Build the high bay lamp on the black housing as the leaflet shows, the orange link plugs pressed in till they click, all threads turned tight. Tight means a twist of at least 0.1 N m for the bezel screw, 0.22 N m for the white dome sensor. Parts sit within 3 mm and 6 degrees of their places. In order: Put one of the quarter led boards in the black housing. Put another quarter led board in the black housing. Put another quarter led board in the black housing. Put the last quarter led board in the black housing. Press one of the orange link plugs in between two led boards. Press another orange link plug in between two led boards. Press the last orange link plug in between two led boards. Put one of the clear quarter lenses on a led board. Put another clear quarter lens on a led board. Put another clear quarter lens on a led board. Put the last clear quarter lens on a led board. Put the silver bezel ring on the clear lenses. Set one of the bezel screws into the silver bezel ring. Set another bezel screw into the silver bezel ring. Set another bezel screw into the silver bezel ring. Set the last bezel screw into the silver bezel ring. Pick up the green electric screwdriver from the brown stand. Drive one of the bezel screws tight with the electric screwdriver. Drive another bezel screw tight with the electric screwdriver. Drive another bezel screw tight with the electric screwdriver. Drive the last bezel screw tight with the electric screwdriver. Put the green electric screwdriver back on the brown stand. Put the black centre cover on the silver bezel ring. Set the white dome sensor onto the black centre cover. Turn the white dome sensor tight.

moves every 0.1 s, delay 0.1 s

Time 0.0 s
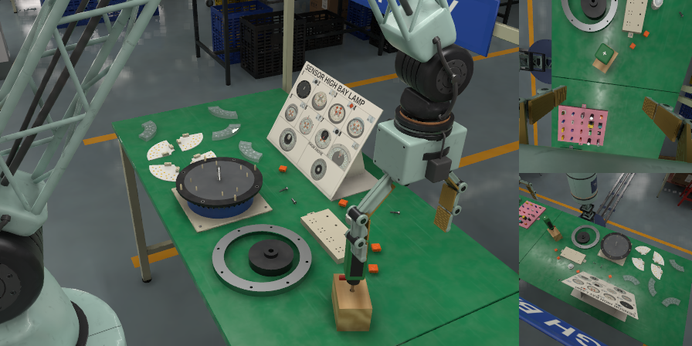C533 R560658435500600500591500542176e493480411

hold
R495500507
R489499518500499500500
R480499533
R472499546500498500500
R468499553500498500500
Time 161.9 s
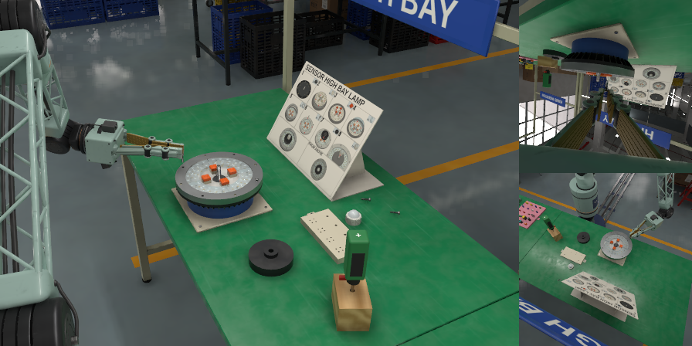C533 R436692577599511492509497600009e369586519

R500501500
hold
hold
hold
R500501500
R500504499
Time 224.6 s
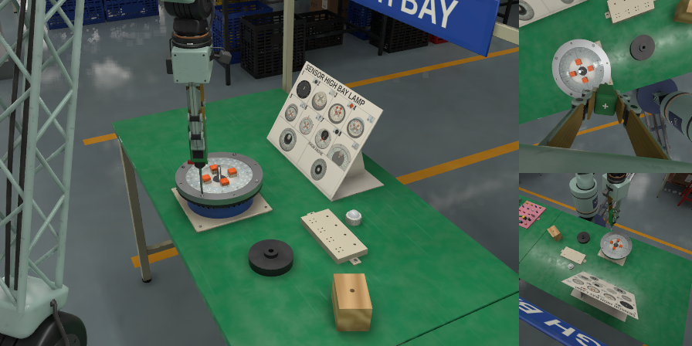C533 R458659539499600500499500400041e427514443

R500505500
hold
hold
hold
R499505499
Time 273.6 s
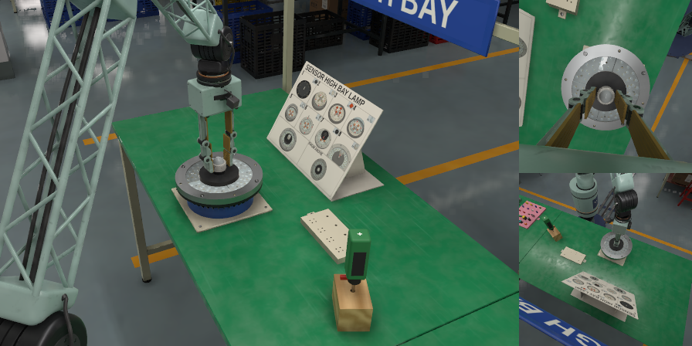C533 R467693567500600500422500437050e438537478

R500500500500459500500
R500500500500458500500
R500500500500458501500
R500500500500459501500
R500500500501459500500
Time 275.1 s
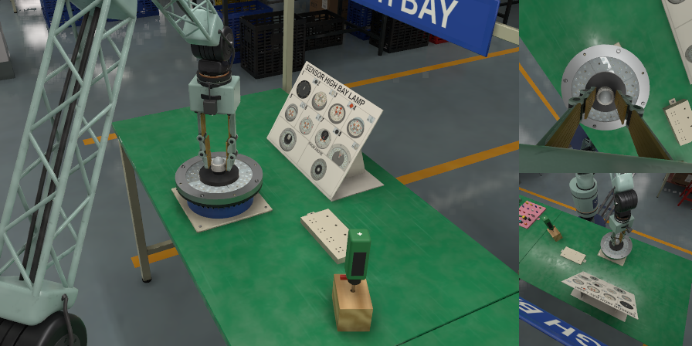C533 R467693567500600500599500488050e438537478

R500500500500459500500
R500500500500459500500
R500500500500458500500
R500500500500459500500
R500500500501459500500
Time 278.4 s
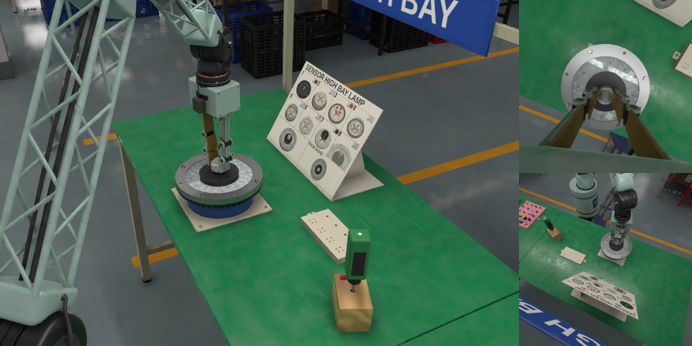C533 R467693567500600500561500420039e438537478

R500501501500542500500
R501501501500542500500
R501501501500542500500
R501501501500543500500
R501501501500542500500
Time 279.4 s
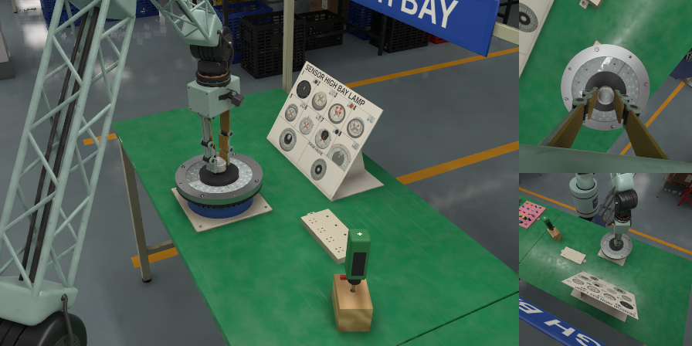C533 R467693567500600500434500425039e438537478

R501500501500523500500
R501500501500523501500
R501500501500523501500
R500500500500496500500
hold
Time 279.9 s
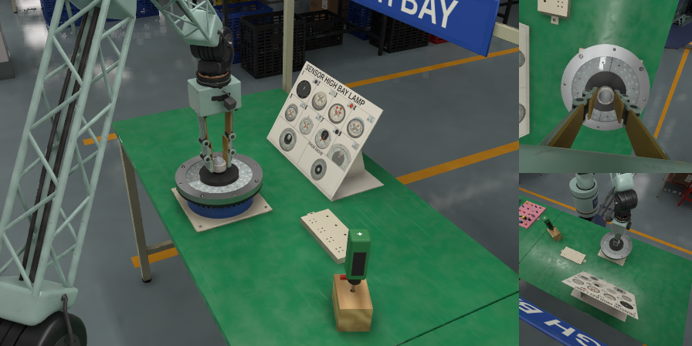C533 R467693567500600500410500456040e438537478

hold
hold
hold
R500500500500506500500
R500500500500512500500
R500500500500511500500
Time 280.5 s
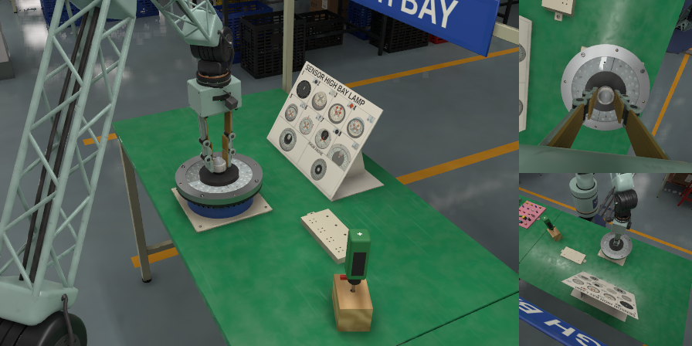C533 R467693567500600500414500449039e438537478

hold
hold
R500500500500503500512
hold
hold
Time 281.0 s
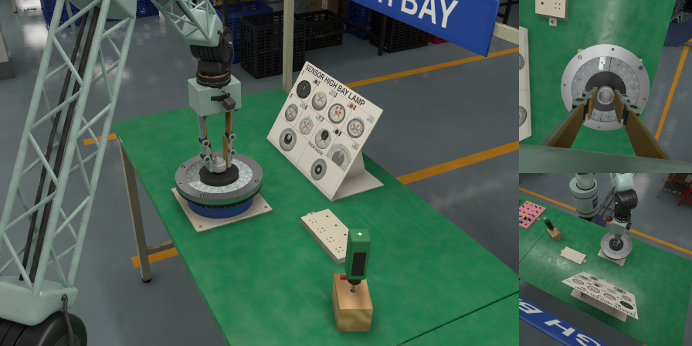C533 R467693567500600500410500456041e438537478

hold
R500498500500501500523
R500487500
R500473500
R500456500
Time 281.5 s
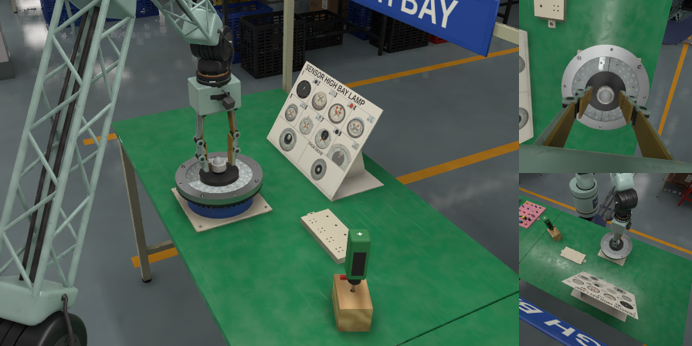C533 R467692567500600500409500458074e438536477

R500445500
R500440500
R500444500
R500457500
R500471500
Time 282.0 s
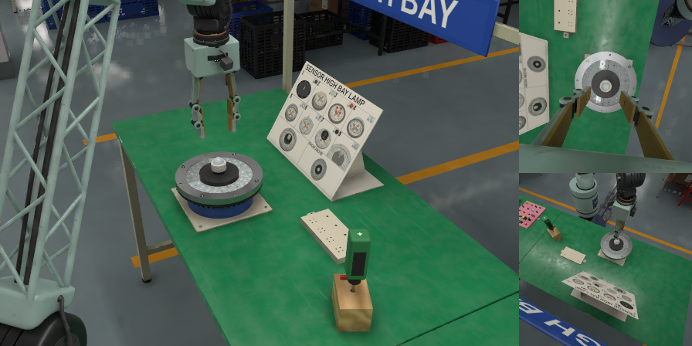C533 R467664567500600501409500459075e434527465

R500487501
hold
hold
hold
R500499500
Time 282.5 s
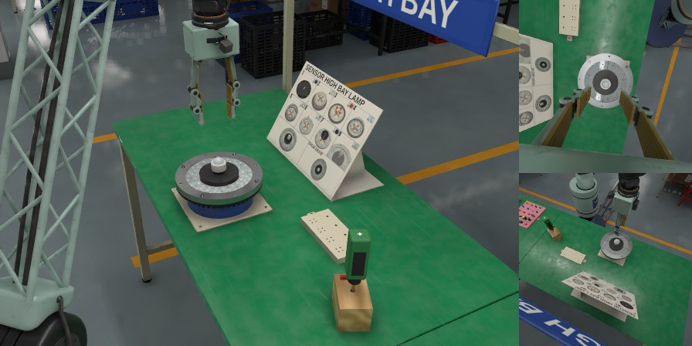C533 R467656567500600500409500458075e433526463

hold
R500499500
hold
hold
hold
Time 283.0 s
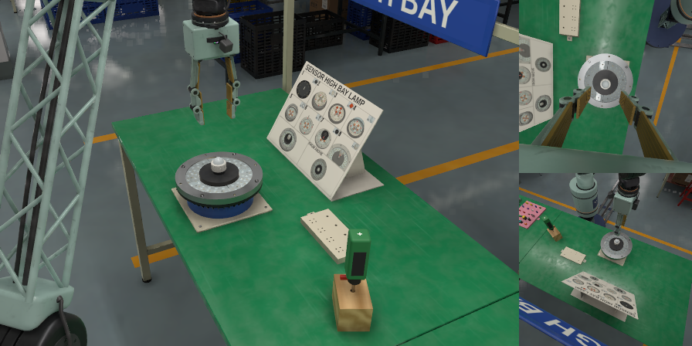C533 R467656567500600500409500458075e433526463

hold
hold
hold
hold
hold
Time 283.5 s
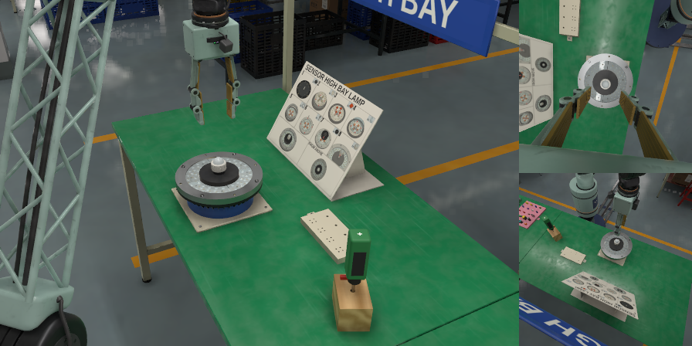C533 R467656567500600500409500458075e433526463

done
